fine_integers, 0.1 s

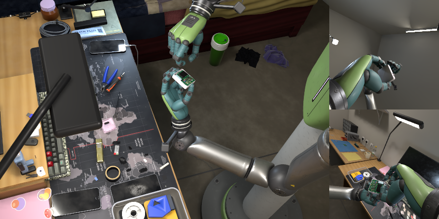R 478 66 373, -9 37 -92, 44 84 30, 10, tips 17 29 106, 18 65 108, 6 43 74, -10 40 66, -21 40 59. L 473 87 325, -29 -22 93, -90 40 -18, 48, tips 15 -18 124, 23 -81 125, 6 -81 125, -10 -43 56, -22 -42 51. Camera 396 734 1144, 10 -54 -83, -96 -28 7
47753,6610,37324,-6450,-28500,-5229,1003,1748,2898,10640,1792,6465,10779,643,4337,7406,-963,4022,6564,-2146,3953,5925,47335,8651,32493,244,-3973,11627,4778,1462,-1832,12425,2348,-8112,12535,613,-8109,12518,-1026,-4302,5625,-2183,-4158,5129

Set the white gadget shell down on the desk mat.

47706,6691,37422,-4913,-28729,-5094,1013,1739,2900,10638,1795,6446,10770,642,4355,7354,-966,4025,6540,-2076,3903,5940,47333,8691,32505,243,-3974,11628,3299,1814,-5211,11372,2218,-6238,12239,574,-6322,12009,-1061,-4257,5581,-2110,-4070,5189
